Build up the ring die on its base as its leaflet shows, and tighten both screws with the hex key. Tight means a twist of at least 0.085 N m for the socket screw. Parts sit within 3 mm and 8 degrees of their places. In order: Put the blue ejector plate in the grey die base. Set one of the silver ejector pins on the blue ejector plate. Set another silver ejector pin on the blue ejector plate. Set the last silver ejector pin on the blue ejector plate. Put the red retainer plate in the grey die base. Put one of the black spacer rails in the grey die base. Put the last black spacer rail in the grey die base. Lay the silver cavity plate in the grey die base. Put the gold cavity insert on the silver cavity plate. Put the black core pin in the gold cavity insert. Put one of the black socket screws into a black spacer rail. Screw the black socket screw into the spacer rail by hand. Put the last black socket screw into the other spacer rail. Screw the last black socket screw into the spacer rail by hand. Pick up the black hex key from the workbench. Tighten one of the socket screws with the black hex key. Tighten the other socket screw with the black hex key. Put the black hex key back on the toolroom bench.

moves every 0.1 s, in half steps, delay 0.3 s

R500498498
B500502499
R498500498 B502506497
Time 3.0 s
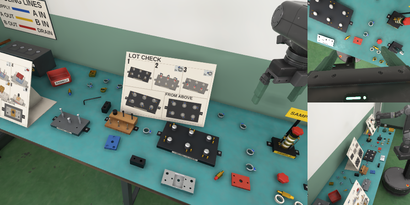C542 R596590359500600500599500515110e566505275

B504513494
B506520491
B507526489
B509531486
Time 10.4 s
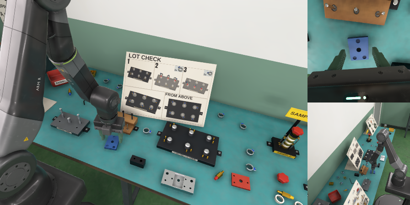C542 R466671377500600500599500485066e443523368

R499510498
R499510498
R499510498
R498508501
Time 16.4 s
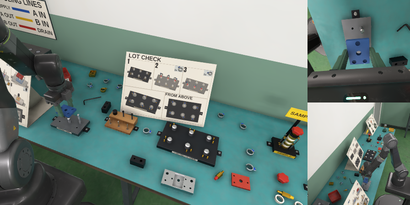C542 R414655402500600500536500593052e405514359

R499508498
R501508497
R502508499
R502508499
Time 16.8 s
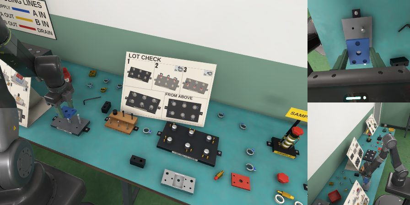C542 R414656401500600500535500594052e405515361

R501508497
R501510497
R499508498
R500508500
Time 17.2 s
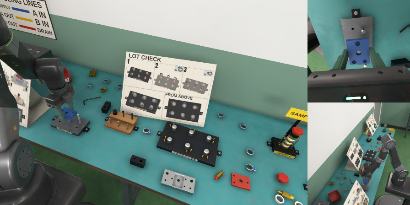C542 R414659401500600500535500594052e404516363

R502508499
R501508497
R501508497
R499508498
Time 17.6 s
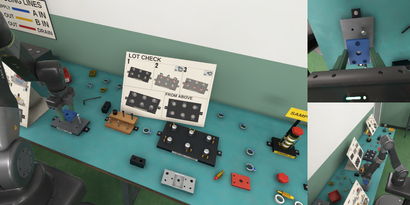C542 R414661401500600500535500594052e404518366

R500508500
R501508497
R501508497
R501508497
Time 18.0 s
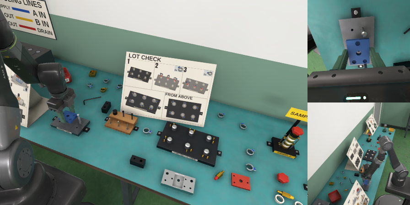C542 R414664401500600500535500594052e403519368

R501508497
R501510497
R501510497
R501508497
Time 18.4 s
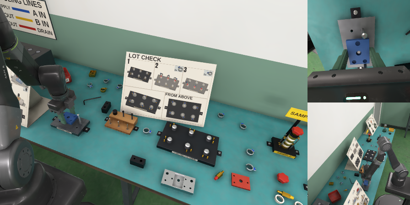C542 R414666401500600500535500594052e403521371

R501508497
R501508497
R501508497
R501506497
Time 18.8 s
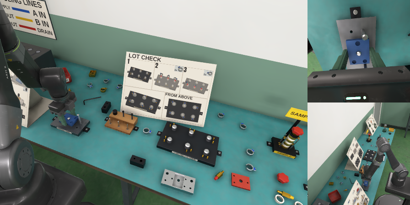C542 R414669401500600500535500594052e402522373

R501506497
hold
hold
hold
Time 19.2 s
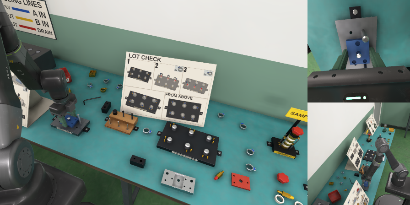C542 R414671401500600500535500594052e402524376

R501500497500500500516
hold
R501498497
hold
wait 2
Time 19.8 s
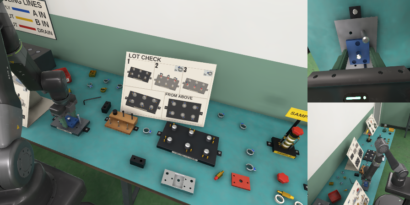C542 R414672401500600500535500594052e402525376

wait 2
R502474499
R502448499
R510438497
R521440498500500500460
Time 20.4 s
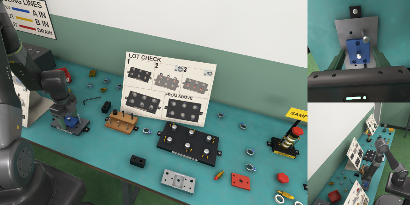C542 R414672401500600500535500594068e402525376

R543448501500500500460
R564458502500500500460
R591474503
R614486503500500500463
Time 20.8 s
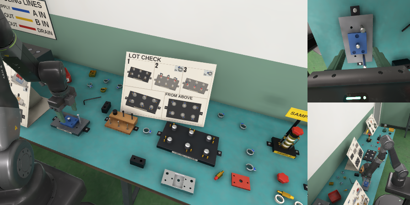C542 R416660401500600500535500594068e405517365

R623498505
R621504504
R602514502
R579522501
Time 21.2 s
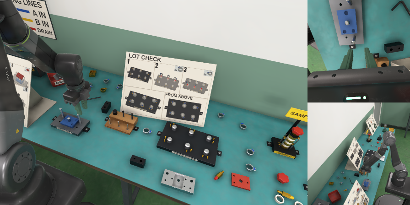C542 R435653402499600500535500594028e417514360

R545530500
R518532500
R503520501
R499506498
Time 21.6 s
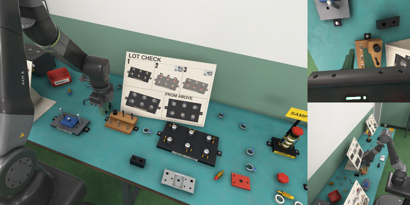C542 R457656403499600500535500594021e429518365

hold
hold
hold
hold
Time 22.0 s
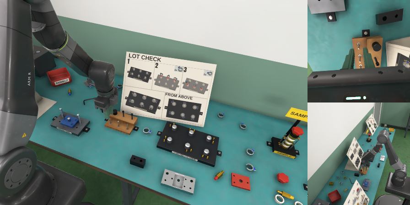C542 R460661403500600500535500594021e432520369

hold
R497500499
hold
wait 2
R501508497
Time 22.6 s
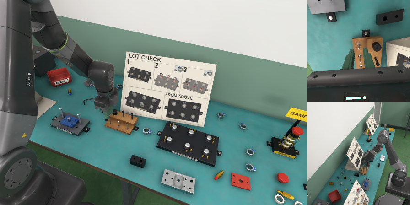C542 R460661403500600500535500594021e432520369

R501520497
R501524497
R500522500
R499520498
R499516498
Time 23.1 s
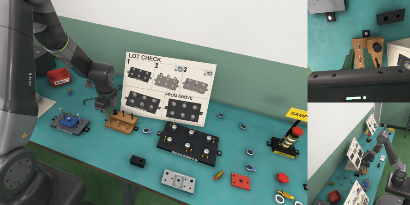C542 R460663403500600500535500594021e432522371

R499508498
R499502498
hold
R499500498500500500479
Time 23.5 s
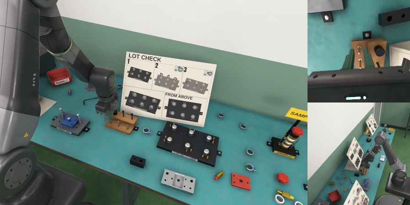C542 R460668403500600500535500594021e434525374

hold
hold
hold
hold
hold
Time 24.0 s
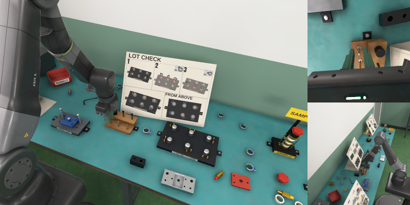C542 R460668403500600500535500594021e434525375

hold
hold
R499476498
R497454499
R492442497
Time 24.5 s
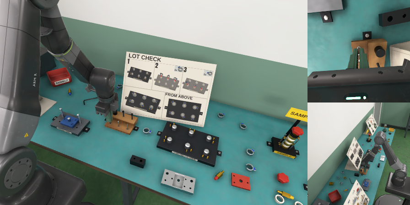C542 R460668403500600500535500594004e434525375

R486442498
R472446498
R459452498
R436458497
